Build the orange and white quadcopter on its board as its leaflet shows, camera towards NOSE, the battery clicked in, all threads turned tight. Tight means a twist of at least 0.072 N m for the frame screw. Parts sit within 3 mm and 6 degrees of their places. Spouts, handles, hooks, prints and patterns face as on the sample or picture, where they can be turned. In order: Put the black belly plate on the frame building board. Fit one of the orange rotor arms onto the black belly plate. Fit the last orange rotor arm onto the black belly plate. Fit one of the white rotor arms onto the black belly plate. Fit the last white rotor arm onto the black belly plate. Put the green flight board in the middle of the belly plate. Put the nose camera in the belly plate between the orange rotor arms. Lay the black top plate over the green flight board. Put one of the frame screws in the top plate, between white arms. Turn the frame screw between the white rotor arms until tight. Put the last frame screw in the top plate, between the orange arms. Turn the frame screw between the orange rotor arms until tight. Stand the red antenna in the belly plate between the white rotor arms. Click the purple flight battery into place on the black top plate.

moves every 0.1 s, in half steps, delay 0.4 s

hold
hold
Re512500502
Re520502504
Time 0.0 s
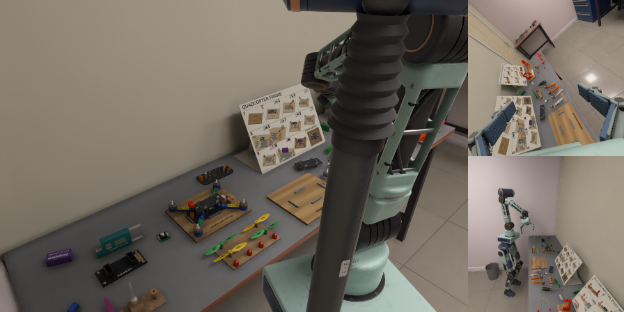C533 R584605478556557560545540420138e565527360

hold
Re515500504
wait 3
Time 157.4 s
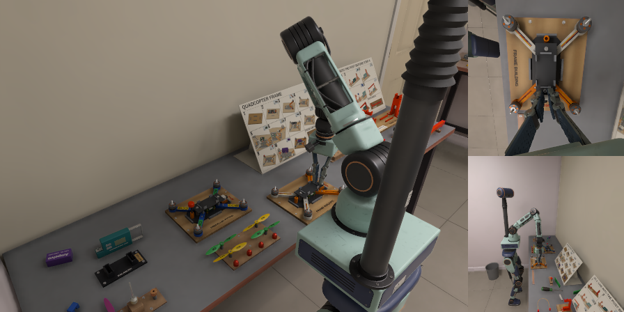C533 R576696516499600500419499559008e542558472

R496500505500434500500
R496500507500396500500
R495500506500404500494
R500500500501482498500
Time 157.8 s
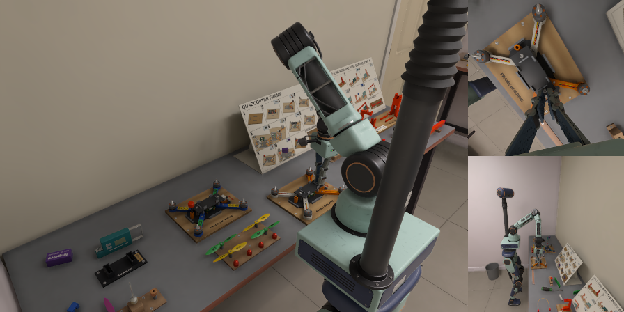C533 R577696515498600500458499591013e537561472

R503500497500566500500e473514498
R505500494500604500500
R504500495500596500505
R501500498500518500500
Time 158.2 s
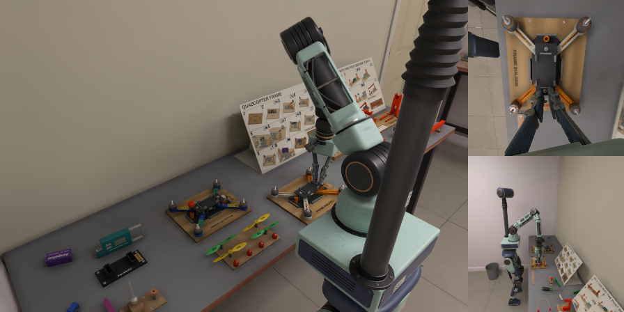C533 R576696516499600500419499559008e542558472

R497500503500434500500e517490501
R496500507500396500500
R495500506500404500494
R499500502500482500500
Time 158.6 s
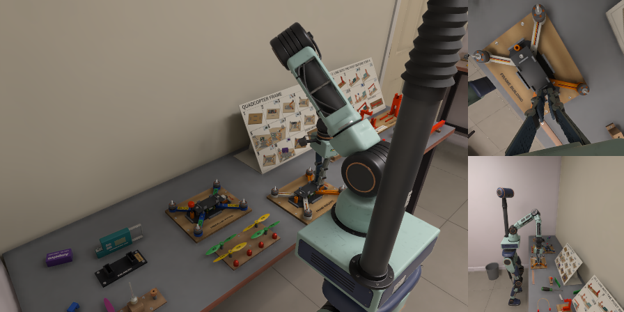C533 R577696515499600500459499591013e537561472

R504500495500568500500
R505500494500604500500e461522496
R502500494500594500505
R501500498500516500500
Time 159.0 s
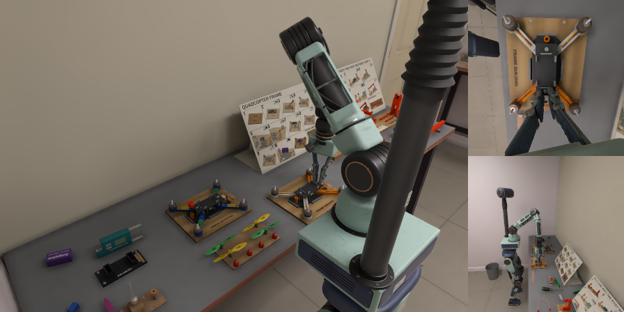C533 R576696516499600500419499558008e542558472

R499500504500434500500
R495500506500396500500
R495500506500404500494e524484502
R500500500500482500500
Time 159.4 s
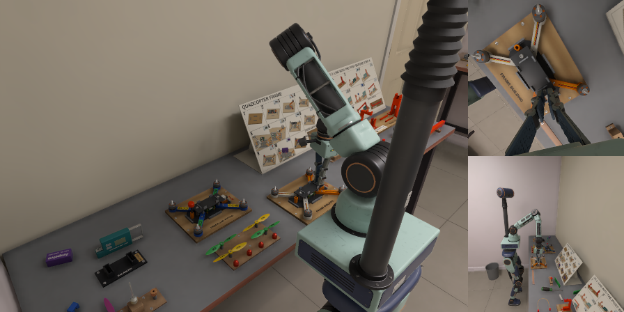C533 R577696515499600500458499591013e537561472

R505500497500566500500
R505500494500604500500
R502500494500594500505
R500500500500518500500e488508498
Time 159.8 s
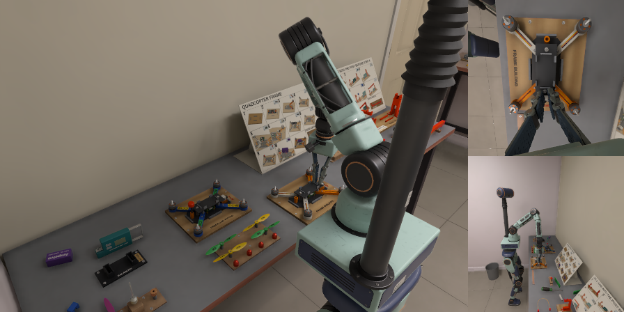C533 R576696516498600500419499559008e541558472

R499500504498434499500
R496502507498396499500
R495500506500406500494
R497500500500482500500
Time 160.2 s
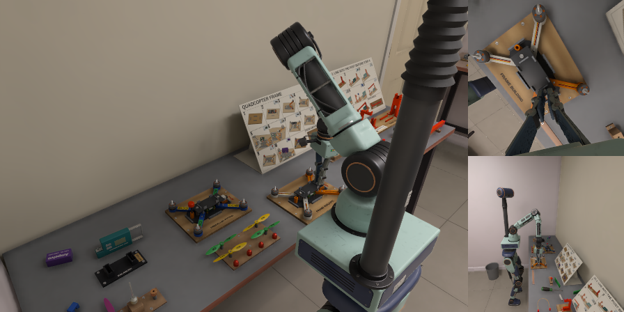C533 R577696515498600500458499591013e536561472

R503500497500566500500e476514498
R505500494500604500500
R504500493500594500505
R501500498500516500500
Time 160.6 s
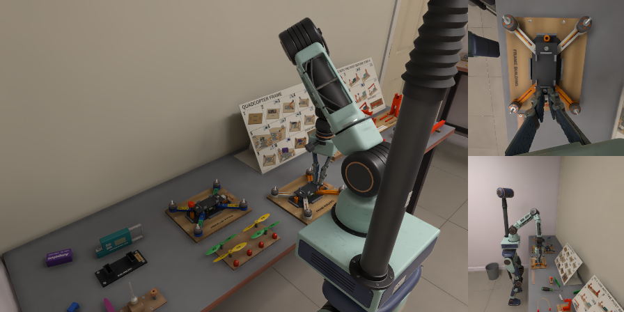C533 R576696516499600500419499559008e541559472

R497500503501434498500e516488500
R495500506501396498500
R493500505500406500494
R500500503500484500500
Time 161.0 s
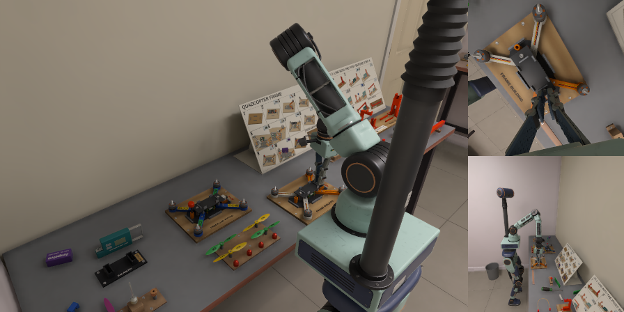C533 R577696515498600500458500591013e537561472

R504500498500564500500e476516501
R505500494500594500500
R502500494500586500500
R503500497500550500497
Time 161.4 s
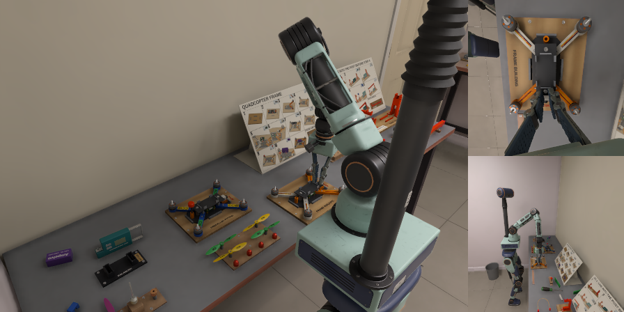C533 R576696516499600500419499559008e541558472

hold
R500500500500502500500
hold
R500500500500494500505
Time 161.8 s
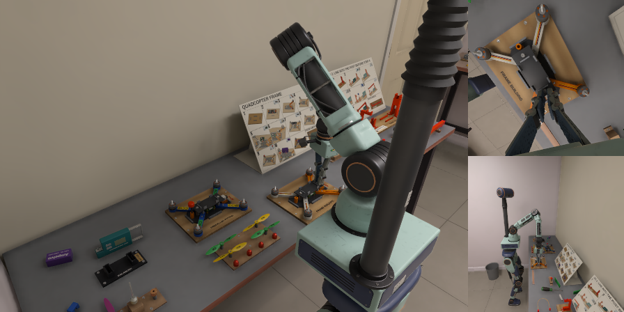C533 R577696515499600500464499593007e536562472

R497500503500462500500e507496501
R498500506500428500500
R496502507500406500500
R495500506500410500494
